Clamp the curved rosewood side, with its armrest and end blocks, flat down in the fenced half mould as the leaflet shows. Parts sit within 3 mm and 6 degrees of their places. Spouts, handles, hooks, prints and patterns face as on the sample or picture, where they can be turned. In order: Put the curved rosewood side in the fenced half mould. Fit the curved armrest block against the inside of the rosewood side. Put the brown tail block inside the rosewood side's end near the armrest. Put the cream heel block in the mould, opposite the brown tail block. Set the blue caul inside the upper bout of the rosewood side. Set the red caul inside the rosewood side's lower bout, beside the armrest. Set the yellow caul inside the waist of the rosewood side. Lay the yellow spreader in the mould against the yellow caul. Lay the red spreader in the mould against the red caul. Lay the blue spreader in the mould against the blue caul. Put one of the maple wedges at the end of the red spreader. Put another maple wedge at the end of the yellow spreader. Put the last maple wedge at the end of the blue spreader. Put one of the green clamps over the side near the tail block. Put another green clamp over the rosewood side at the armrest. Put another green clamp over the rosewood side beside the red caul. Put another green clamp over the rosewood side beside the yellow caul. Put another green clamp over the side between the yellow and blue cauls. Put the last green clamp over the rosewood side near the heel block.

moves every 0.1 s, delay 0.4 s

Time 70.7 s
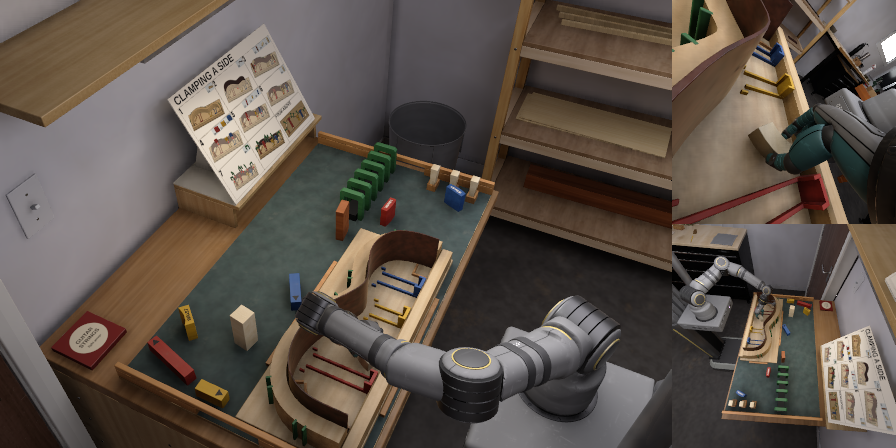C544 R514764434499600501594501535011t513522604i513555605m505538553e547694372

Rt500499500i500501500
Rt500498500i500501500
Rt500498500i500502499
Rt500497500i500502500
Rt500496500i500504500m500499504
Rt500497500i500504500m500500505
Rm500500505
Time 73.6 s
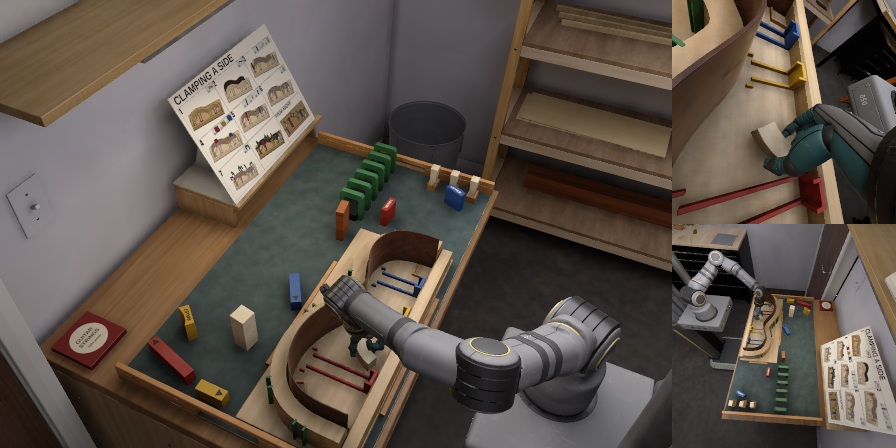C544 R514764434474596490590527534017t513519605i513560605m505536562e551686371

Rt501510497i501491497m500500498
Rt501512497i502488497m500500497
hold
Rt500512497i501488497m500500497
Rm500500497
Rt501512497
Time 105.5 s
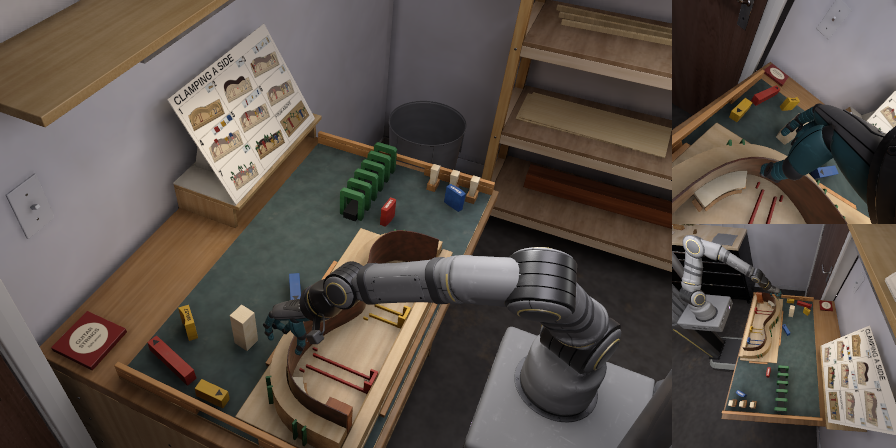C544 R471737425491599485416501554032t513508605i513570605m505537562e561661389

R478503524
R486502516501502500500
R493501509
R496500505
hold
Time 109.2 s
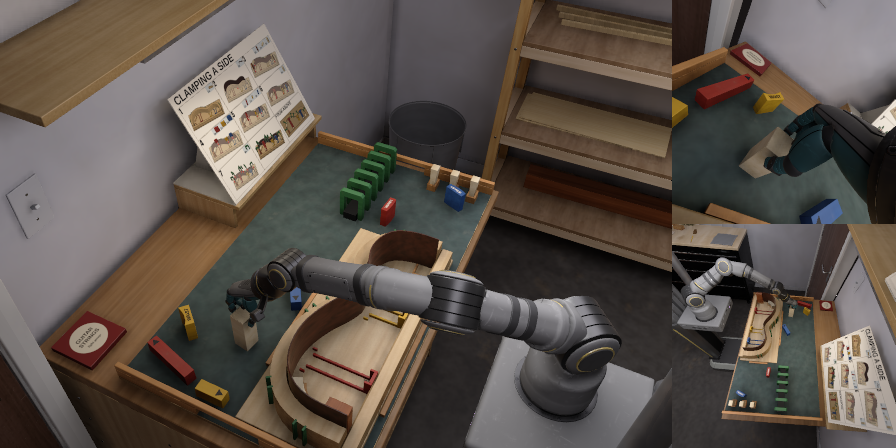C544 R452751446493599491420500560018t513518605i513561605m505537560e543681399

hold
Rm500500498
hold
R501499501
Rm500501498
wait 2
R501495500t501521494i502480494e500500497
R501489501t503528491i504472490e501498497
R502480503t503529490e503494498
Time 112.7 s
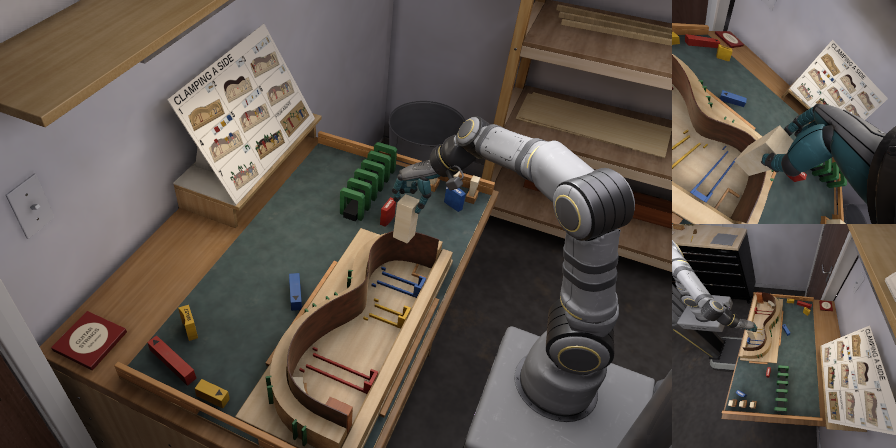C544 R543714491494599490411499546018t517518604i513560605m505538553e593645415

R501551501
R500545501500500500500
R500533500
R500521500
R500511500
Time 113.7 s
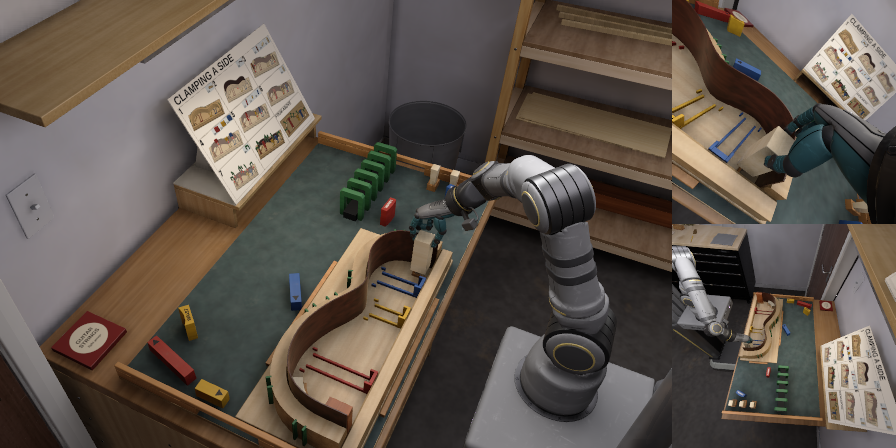C544 R549741491494599489411499545018t514519604i514561605m505538553e581650423

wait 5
R499500501
hold
hold
hold
R500500500
hold
hold
R503503501503499498500
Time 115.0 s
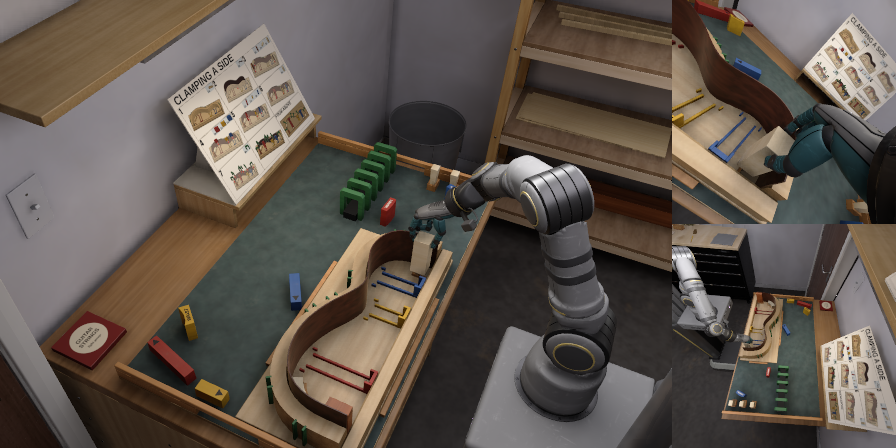C544 R549741491494599489411499545018t514519604i514561605m505538553e581650423

R505505502505499497500
R507507503506499496500
R507507503505499496500
R506506503504500497500
R504505503502500497500
R502504502
R501504502
R501505501
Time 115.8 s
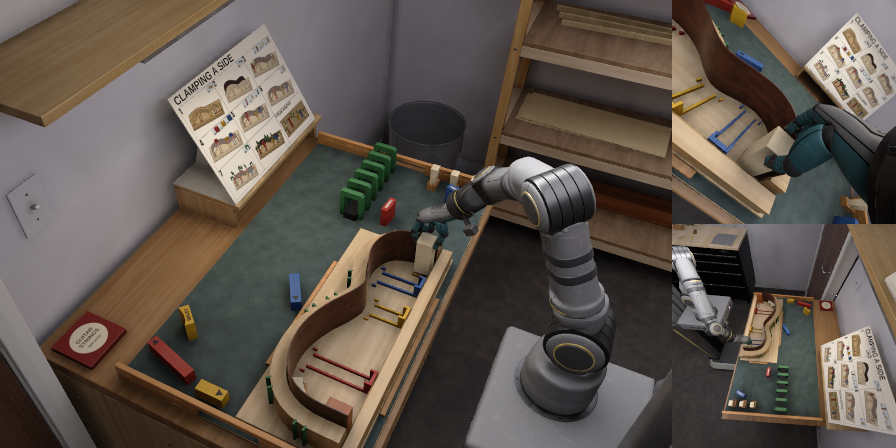C544 R552743492498600496410500544018t514519604i514561605m505538553e581650423

R501506501500500501500
R501507500499500502500
R501508501498500503500
R500508500
hold
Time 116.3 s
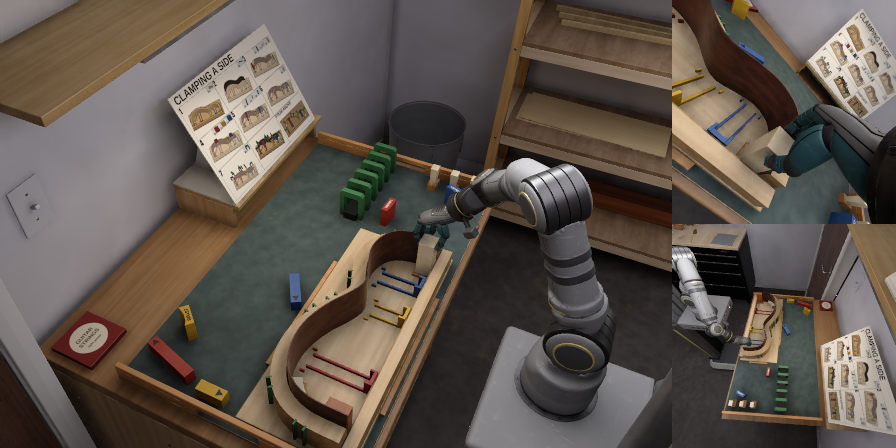C544 R552745493500600497410501544018t514519604i514561605m505538553e580650424

hold
hold
hold
R500504500
R500502500
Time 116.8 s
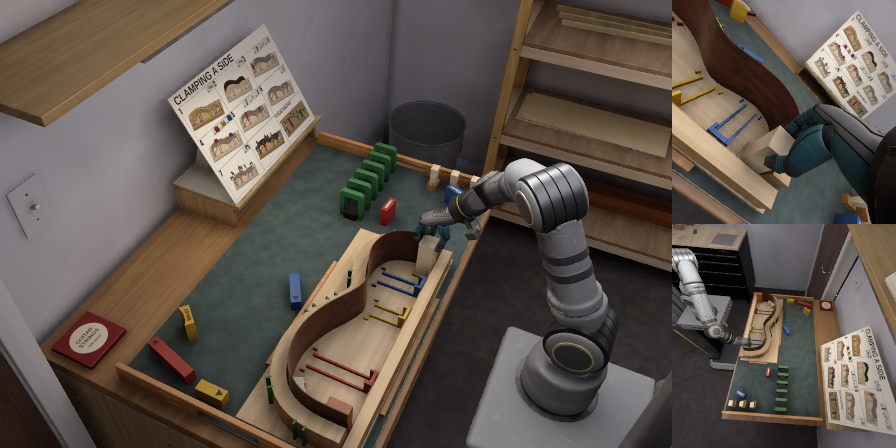C544 R553746493497600496410499544018t514519604i514561605m505538553e580651425

R500499500
R500497500
R498494499
R496492498
R494493497501500500500
R492495496
R492497496502500500500
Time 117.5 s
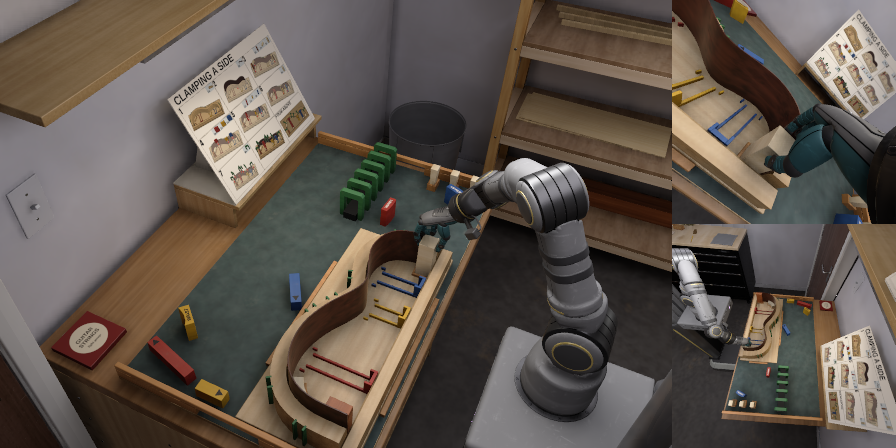C544 R553746493497600495410499544018t514519604i514561605m505538553e580651425

R493498497
R495498498
hold
hold
hold
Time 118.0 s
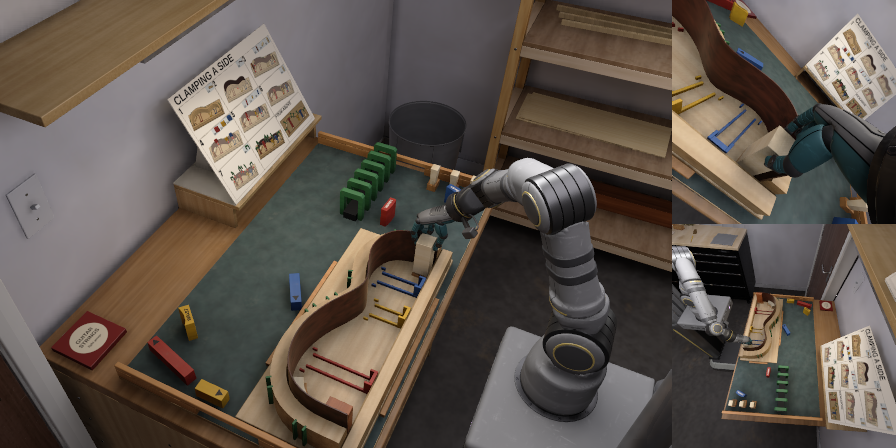C544 R550744491497600497410499544018t514519604i514561605m505538553e582649422

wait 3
R502499502
R505499503500501499500
R507500504501501498500
R508503504502501497500
R506504503502500497500
R504505503501500497500
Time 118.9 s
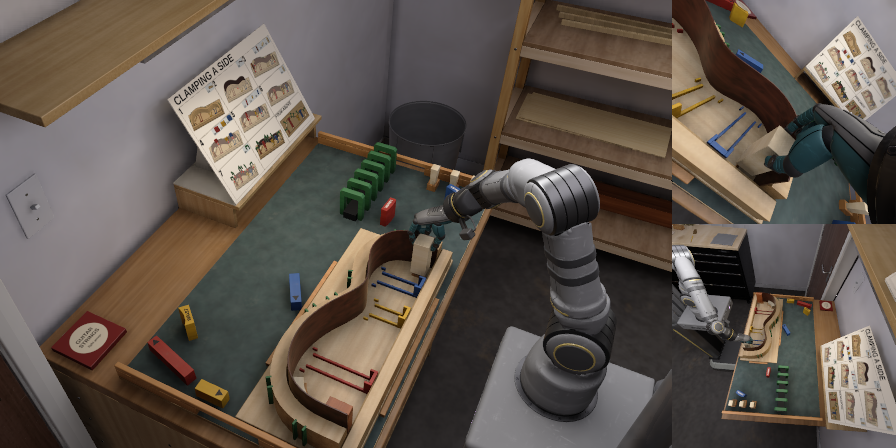C544 R549743491497600497410499544018t514519604i514561605m505538553e582649422

R502504502
R501504502
R501505501
R501506501
R501508501499500502500
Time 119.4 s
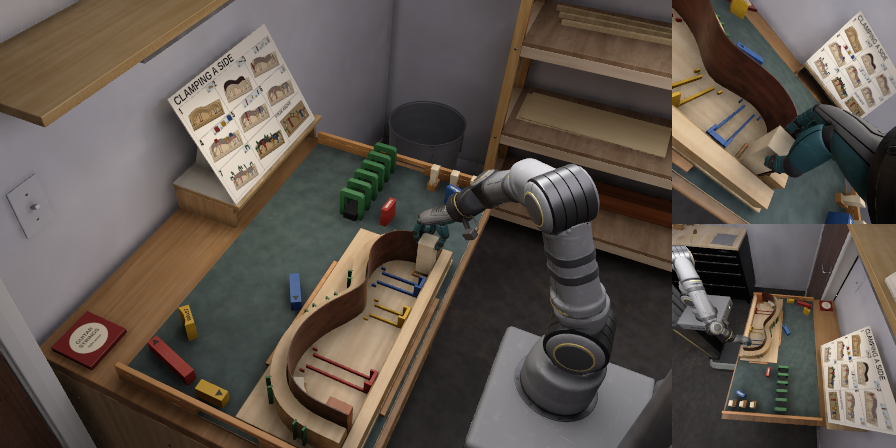C544 R552745492501600499411501545018t514519604i514561605m505538553e582649423

R500508501498500503500
R500506500
hold
R500501500
hold
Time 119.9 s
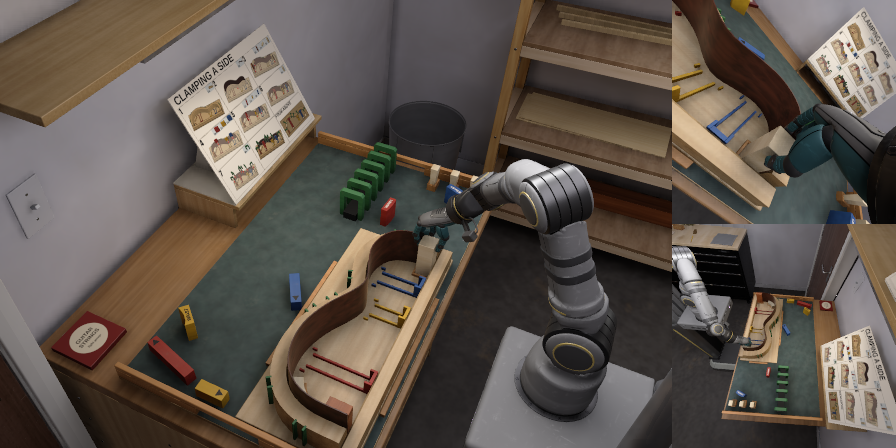C544 R552747493500600499411501545018t514519604i514561605m505538553e580651424

hold
Rt501514497i501485496
R499500500t499500500i500499500
Rt500499500i500501500
Rt500499500i500502500
Rt500499500i500502500
Rt500498500i500502500
Rt500493500i500506500m500499504
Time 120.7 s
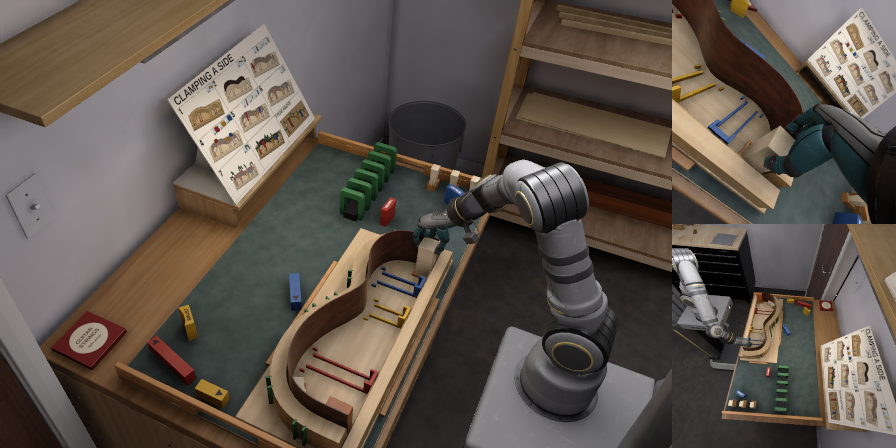C544 R552748493498600498411500545021t513516604i513563606m505538553e580651425

Rt500494500i500505500m500500505
Rt500496500i500502500m500500505
R500499500t500499500m500500505
R500495500m500499504
R500490500t500498500i500503500m500499504
R500480501t500492500i500508500
R500473502t500490500i500510500
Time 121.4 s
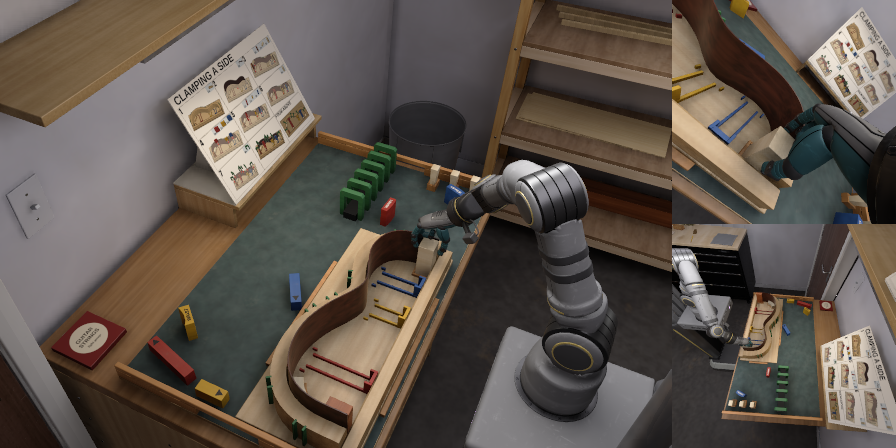C544 R552748493499600497411500545030t513510604i513568606m505538558e580651425

R502470507501502499500
R506473514503503498500
R511482526505506497500
R516493538508508496500i499501500
R520504550509510494500e477513519
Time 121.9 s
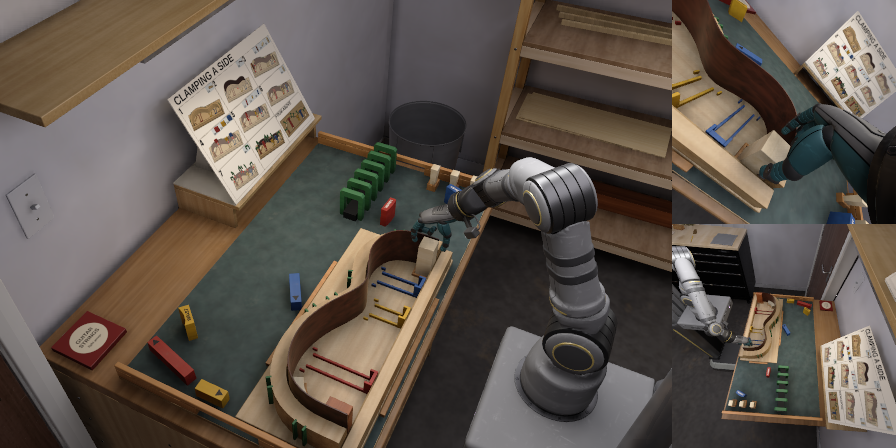C544 R552742493498600498411500545040t513503605i513576606m505536562e584648422

R523512557511512493500e472519527
R525517562511513492500
R527519564512513491500
R527520564512513491500
R526520564512513490500
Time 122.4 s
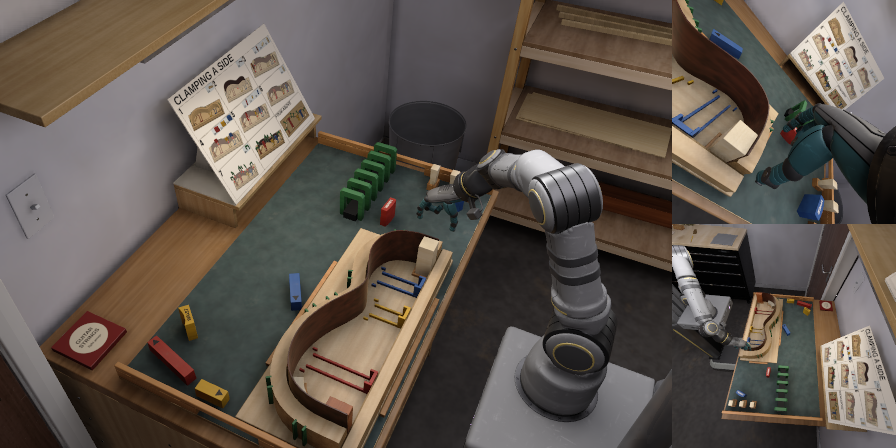C544 R558737506504600506415500553045t513500604i512579606m505536562e580651426

R525519562511513491500
R524518559510512491500e487537534
R521516551509510492500e489535529
R516513542507508493500
R511509530506506495500
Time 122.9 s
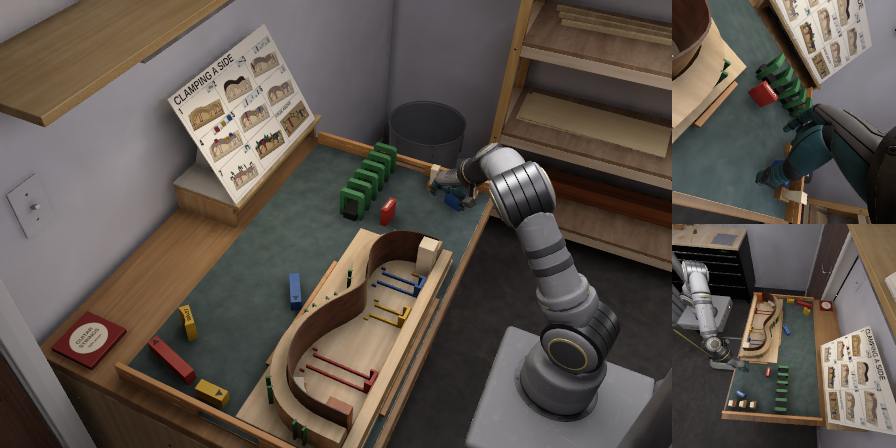C544 R570744533519596519427501568045t513500604i512579606m505536562e571663441

R507505519504504496500
R504502510
R502501505501501499500
hold
hold
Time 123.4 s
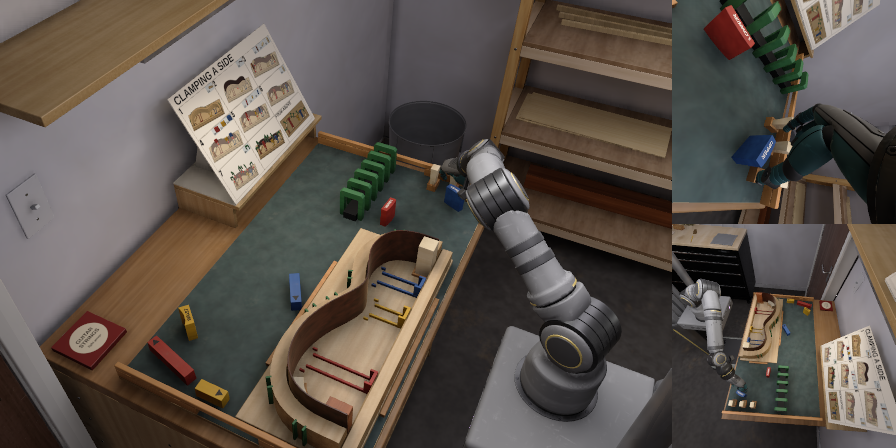C544 R577750551531591526436500577045t513500604i512579606m505536562e568675450

hold
hold
hold
R500502500t500501500i501499500
R499506501t500505500i501497500m500500499
R499512502500501500500t500502500i500499500m499500500
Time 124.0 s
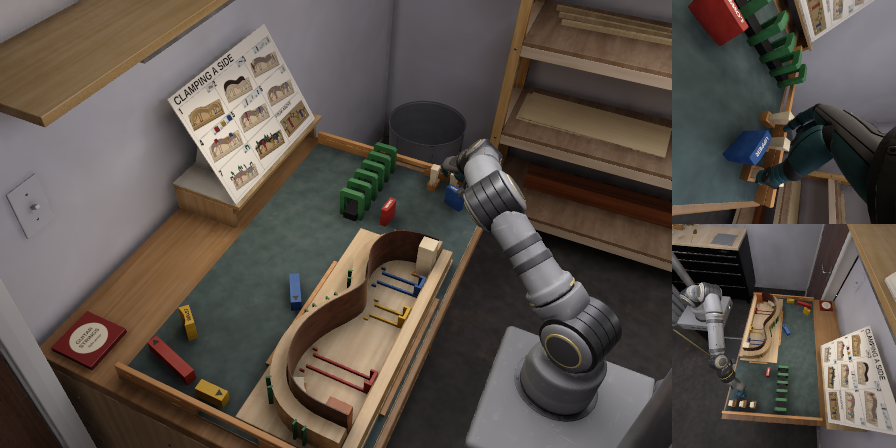C544 R578750553533591527437500578045t513500604i512579606m505536562e568676451

R499518502t500502500i500499500m499500500
R499522502t500507500i500494500m500500499
R499523501t500501500i500499500m501500500
R499518500t500506500i500495500
R499513500t500497500i500502500m500500501
R500506500
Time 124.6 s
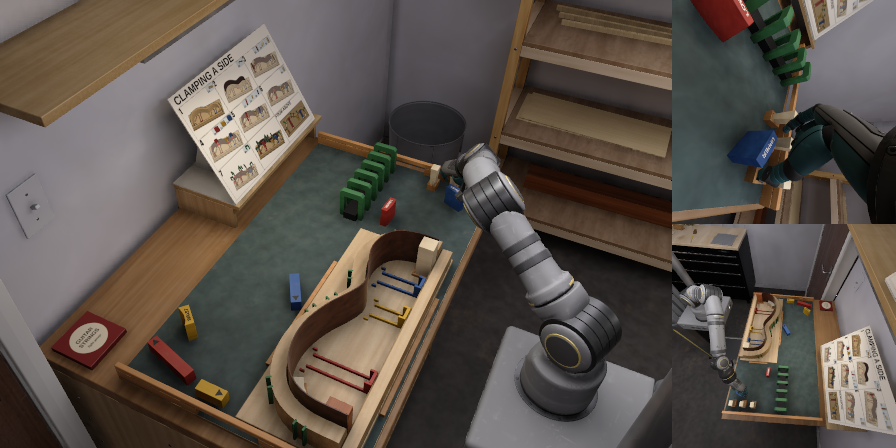C544 R578756554533591526438500578039t513504604i513575606m505536562e568678453

R500503500
R500501500
hold
hold
Rt500505500i500497500
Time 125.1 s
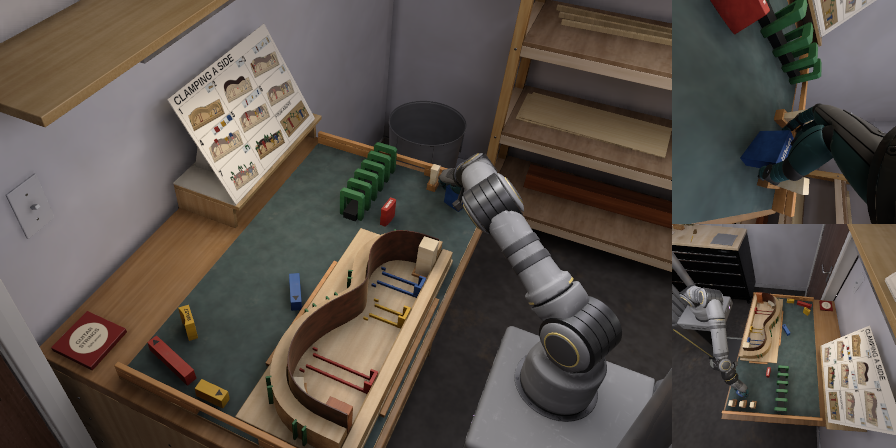C544 R578761554533591526438500578039t513504605i513575606m505536562e569680454

hold
Ri500497500
Rt500504500i500497500
Ri500497500
Rt500503500i500496500
Rt500501500i500499500
Rt500506500i500494500m500500498
Rt500511499i500489499m500500497
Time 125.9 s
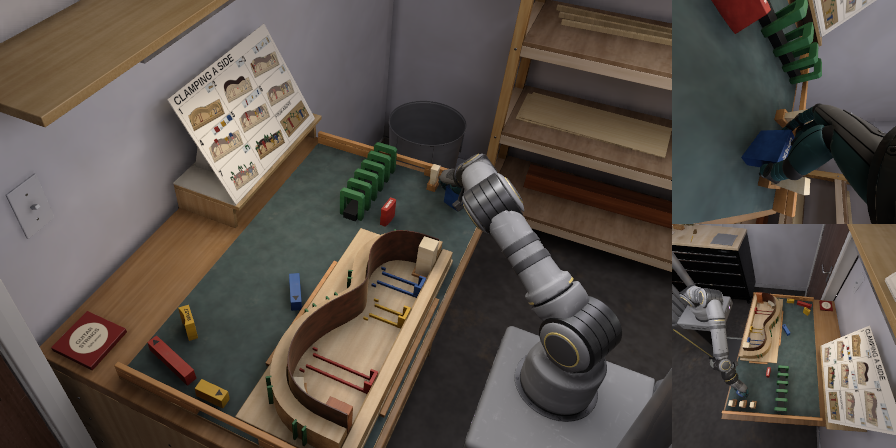C544 R578761554533591526438500578031t513509605i513570606m505536561e569681454

Rt501512499
Rt501513499i501487499m500500497
Rm500500497
hold
Rm500500497
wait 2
R500497500t501520497i502480497m500500498
R500494500t501526494i502474494
R499488500t501527494m500501498
R499484500t501527494i502473494
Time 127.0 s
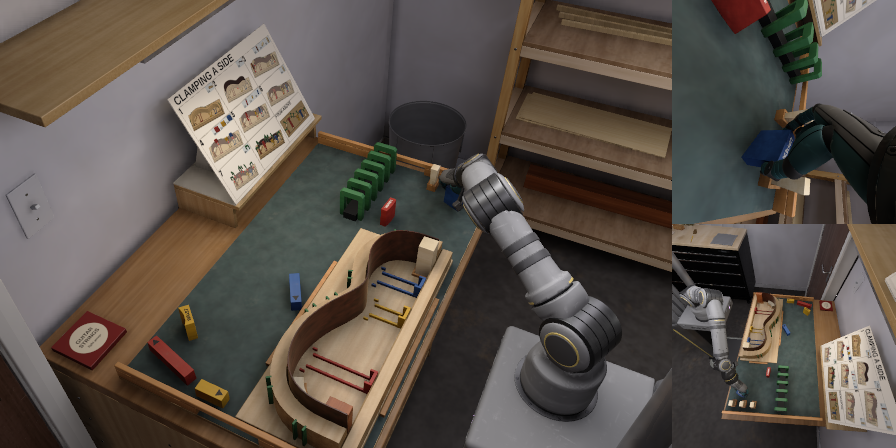C544 R578761554533591526438500578030t513510605i513570606m505537555e569681454

R499484500
R500487500
R500492500
hold
R500498500
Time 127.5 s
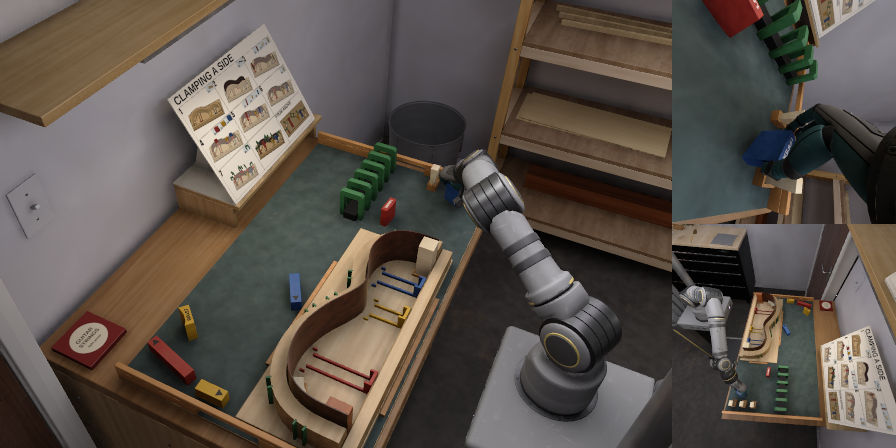C544 R578757554533591526437500578030t513511605i511569605m505538553e569679453

hold
hold
Re504497500
R500500500e513491502
Re521487504
Re526485505
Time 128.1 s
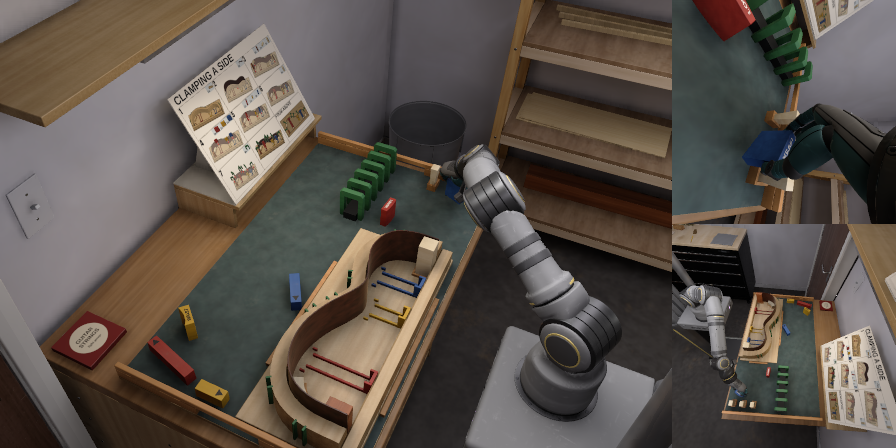C544 R578755554533591526438500578030t513511605i511569605m505538553e569678453

Re527486504
Re526488504
Re523491503
R499499500t500527493
hold
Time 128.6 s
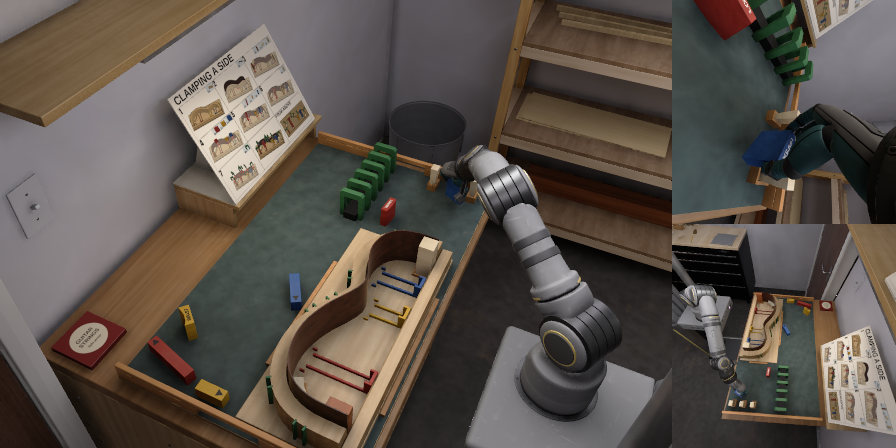C544 R578755554533591526438500578030t513511605i511569605m505538553e576674454

hold
hold
R500495500
R500490500
R499481499500499500500
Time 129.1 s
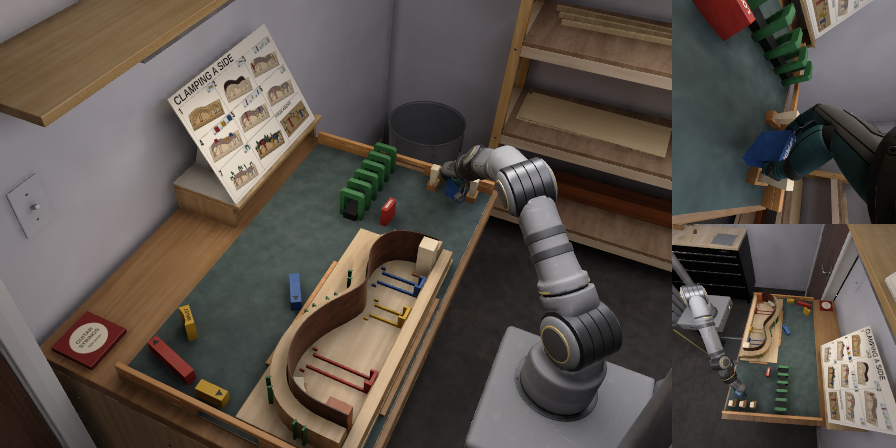C544 R578755554533591526438500578030t511511604i511569605m505538553e582671455

R498473497500498500500
R495468492500494500500
R491467487500490500500
R486470481500484500500
R483475476500480500500
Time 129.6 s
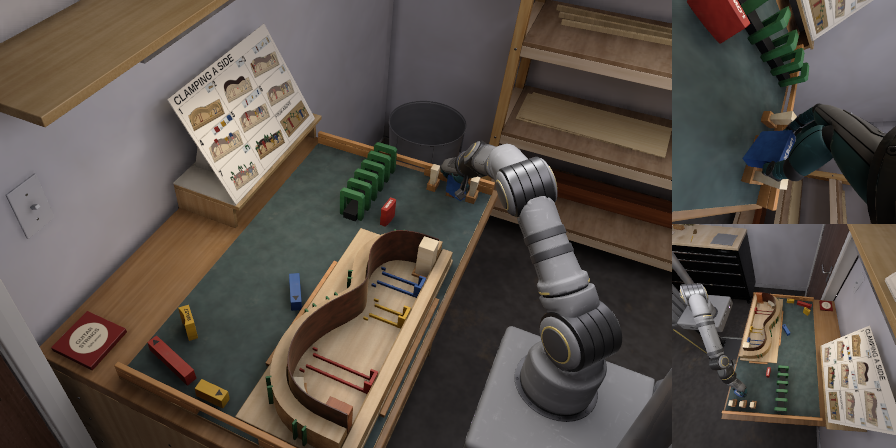C544 R578750554533591527437500578030t511511604i511569605m505538553e581669453

R480481473500477500500
R479486471500476500500
R478489471500476500500
R479491471500475500500
R479491471500475500500
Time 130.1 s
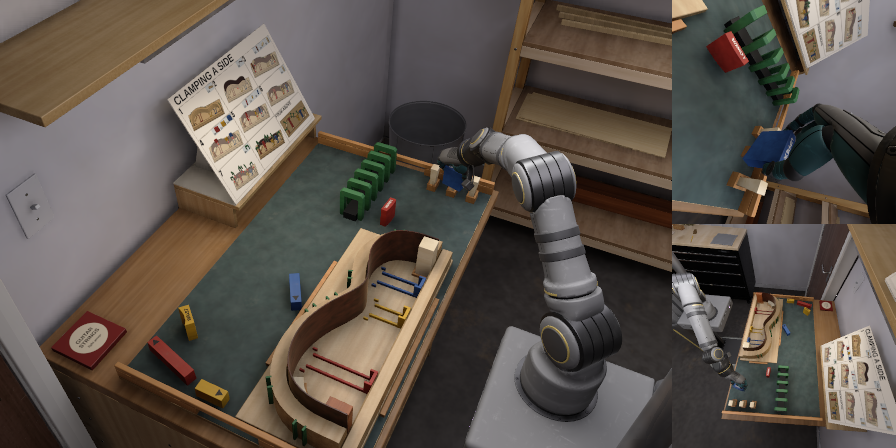C544 R572739546526591533422500562030t511511604i511569605m505538553e587660446

R479491471500475500500
R479491470499475500500
R478491471499475500500
R479491471499475500500
R479491472500476500500
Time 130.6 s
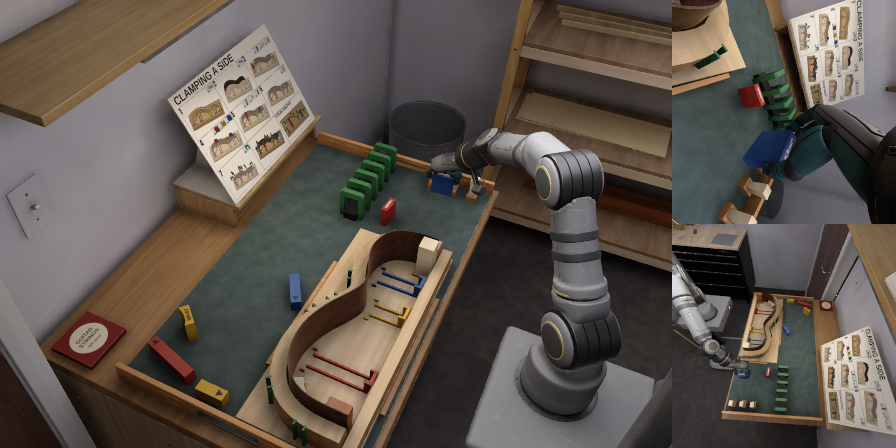C544 R563735534514590541405500531030t511511604i511569605m505538553e593655441

R479491471500476500500
R479491471500475500500
R479491472499475500500
R479491472499475500500
R479491472500475500500
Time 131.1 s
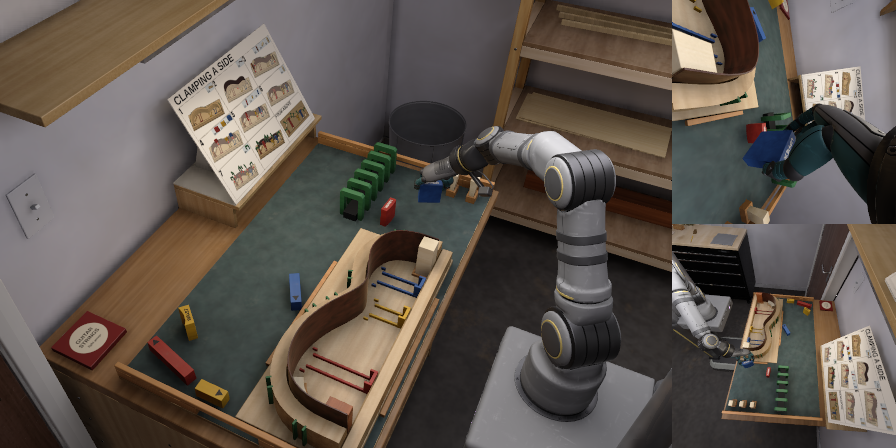C544 R554731522499590543400500497030t511511604i511569605m505538553e595653437

R479491472500475500500
R478491472500475500500
R479491472499476500500
R478491472499476500500
R478491472499475500500
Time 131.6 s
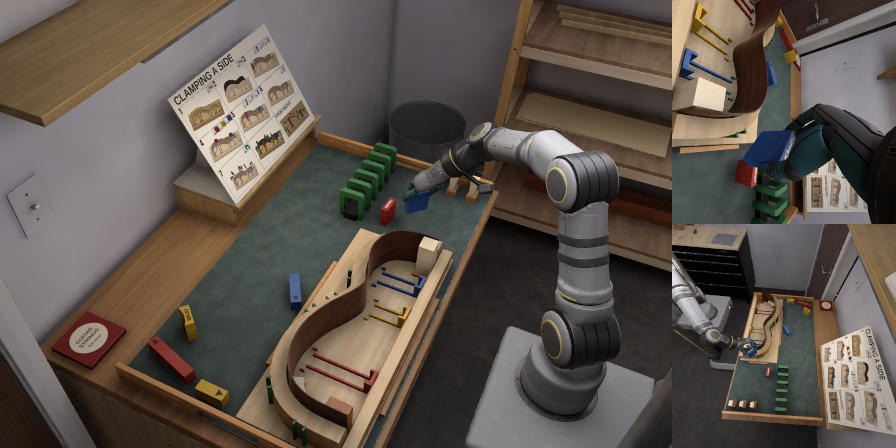C544 R545727511484590540408500462030t511511604i511569605m505538553e595652436

R479491473500475500500
R479492473500475500500
R480495474500476500500
R480500475500478500500
R483509478499481500500
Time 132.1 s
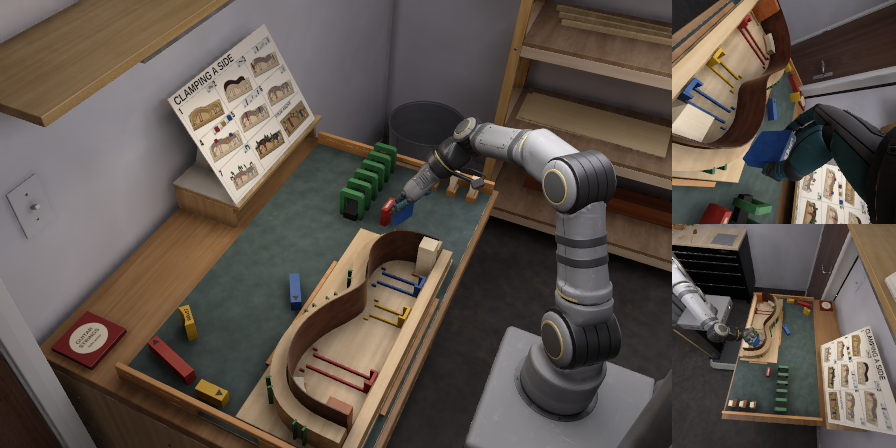C544 R536723499471591531426500432030t511511604i511569605m505538553e593652436

R485517483499484500500
R490528488499489500500
R494537494500494500500
R498546497
R499550499
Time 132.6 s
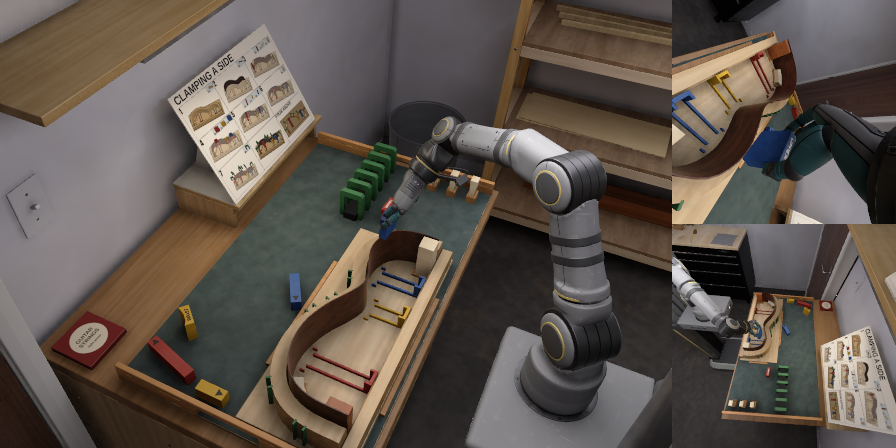C544 R528725489463591521450500413030t511511604i511569605m505538553e590654438

R500549500
R500542500
R500531500
R500520500
R500511500500500500500
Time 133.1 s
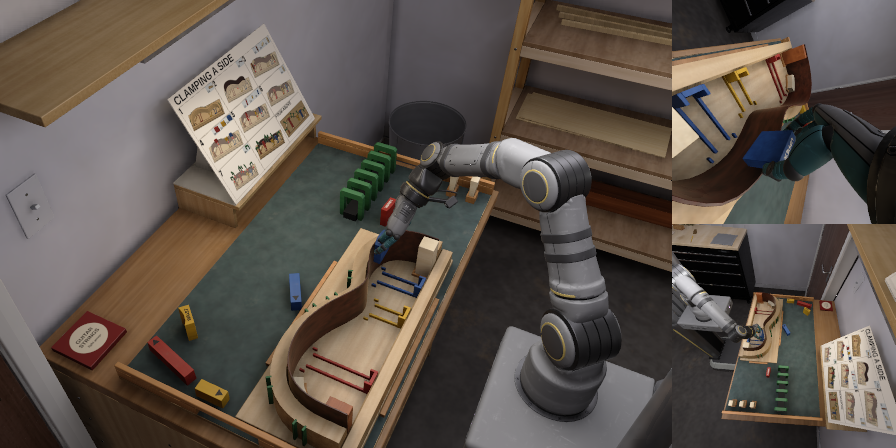C544 R526742487462591519455500411030t511511604i511569605m505538553e587659445

hold
hold
hold
R500500500
hold
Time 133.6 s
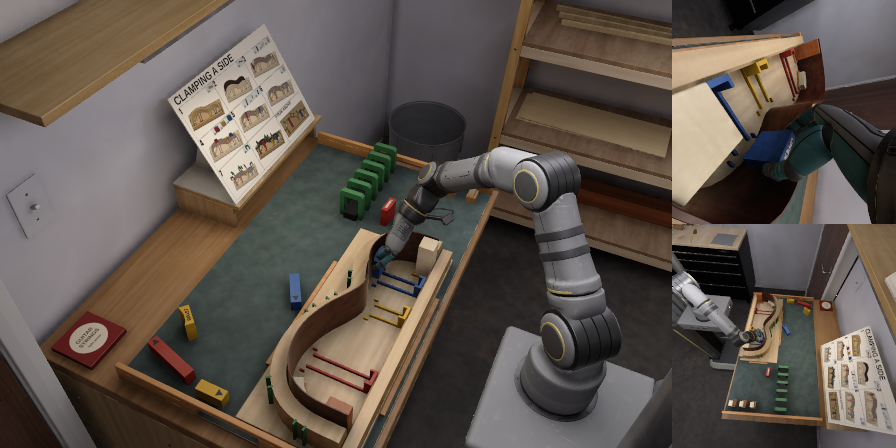C544 R526751487462591519455500411030t511511604i511569605m505538553e586662448

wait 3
R499504501499500499500
R497509503497500499500
R496510505495499502500
R495508507493497505500
R497506507494497507500
R498505506495497506500
R499506504
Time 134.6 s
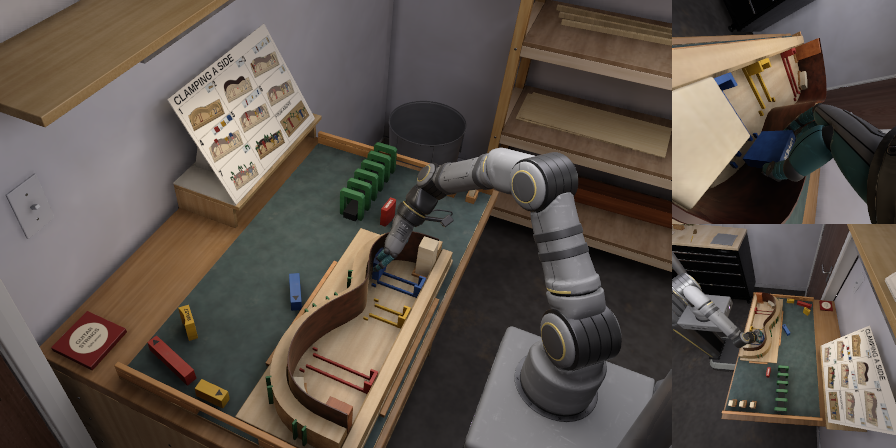C544 R526754488462591517455498411030t511511604i511569605m505538553e586665450

R499506503
R499505504499503500500
R499503504500507499500
R499503503502507498500
R499502501504505497500
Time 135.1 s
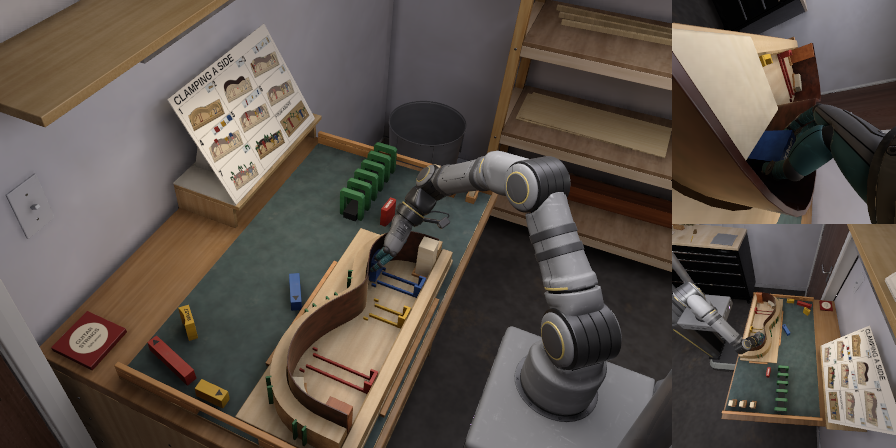C544 R525756489456589509459489410029t512511604i511569605m505538553e586670455

R498503499506502495500
R497504497507501494500
R497505497506499494500
R497505497504498495500
R498504499502498496500
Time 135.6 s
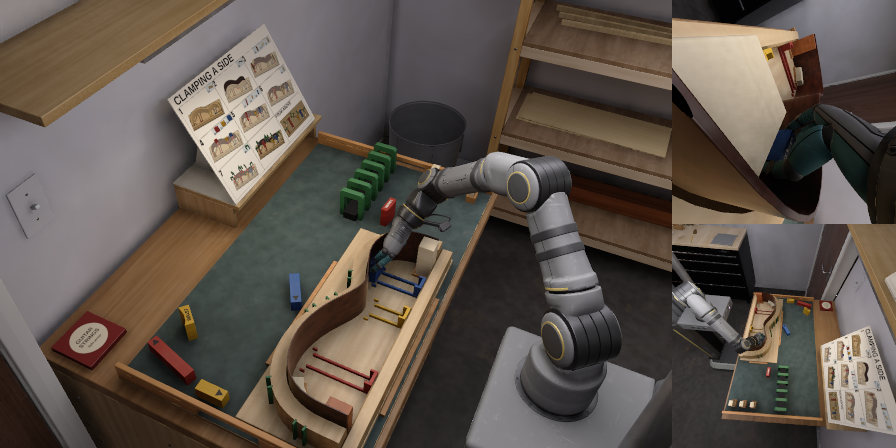C544 R525757490459590515452493412029t512511604i512569605m505538553e586668454

R498503499
hold
hold
R500501500t501521497i503479497
R501500500t500507500i501493500
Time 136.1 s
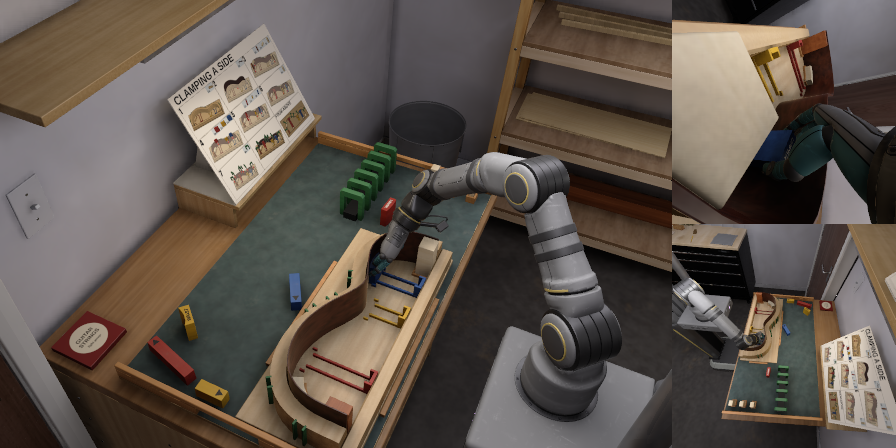C544 R524758489464592519454500411030t511511604i511569605m505538553e584667452

Rt500499500i500501500
R501500500t500499500i500501500
Rt500499500i500502500
Rt500498500i500502500
Rt500494500i500505500m500500501
Rt502492500i501506500m500499505
Rt502492500m500499506
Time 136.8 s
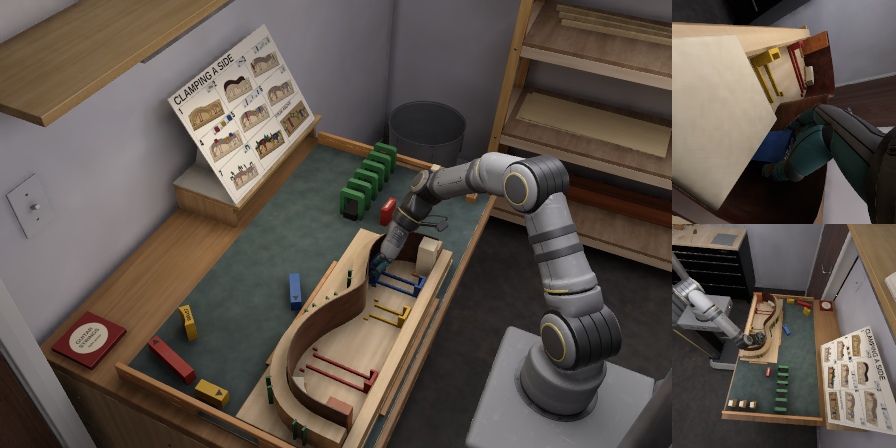C544 R525758489465592519454501411033t511509604i511571605m505538553e584667452

R500499500i501505500m500499506
R501498500m500500505
R502496499t500504500i501497500
Rt500516500i501485500m500501500
Rt500526499i501475499m500500497
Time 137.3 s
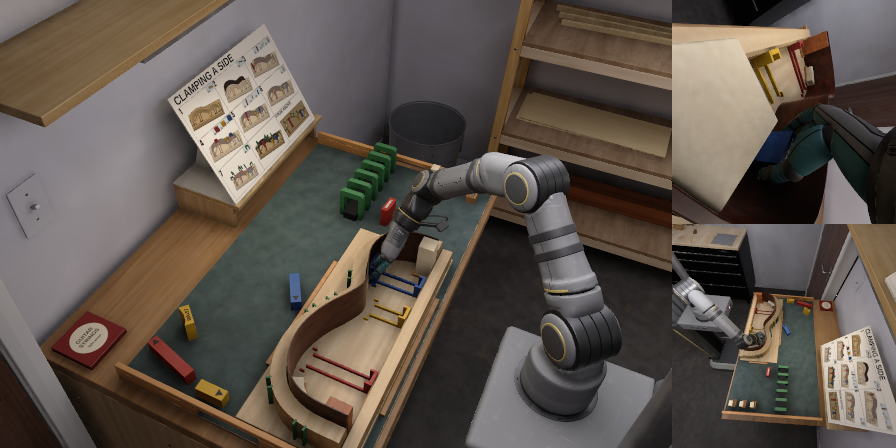C544 R525758488465592519454501411042t513502604i512577605m505536558e584667452

Rt499498500i499502500m500500501
Ri499507499
Rt500491499i500508499
Rt500495499i500504499
Rt500499500i500501500
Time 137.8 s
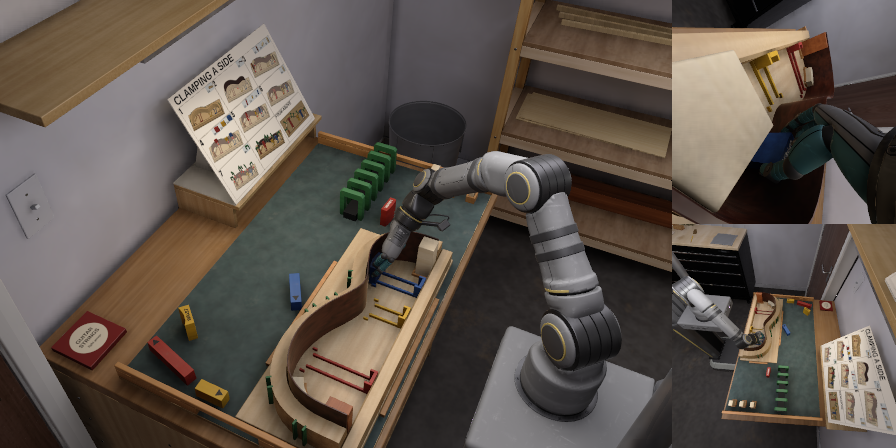C544 R525757488465592519454501411030t513510605i513569606m505537560e585666451

R500498500i500499500
R500494500
R500488500i500499500
R500480500
R500470500
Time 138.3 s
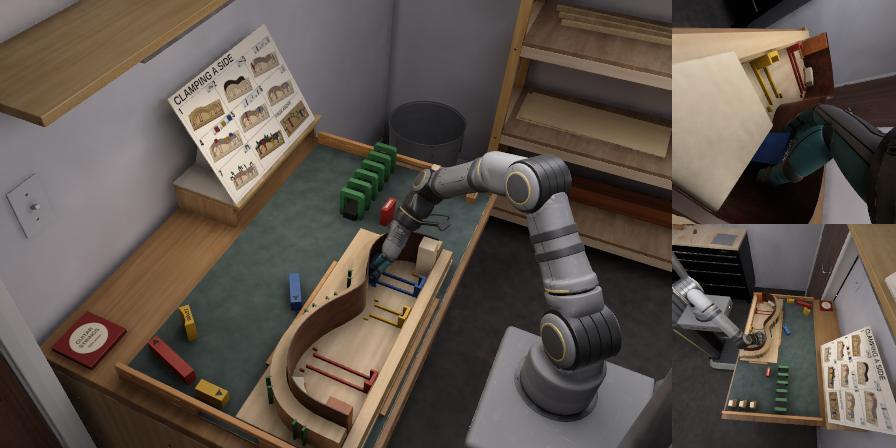C544 R525757488465592519454501411042t513502604i512577605m505537562e585666451

R500462500
R500459500
R500461500
R500468500
R500477500
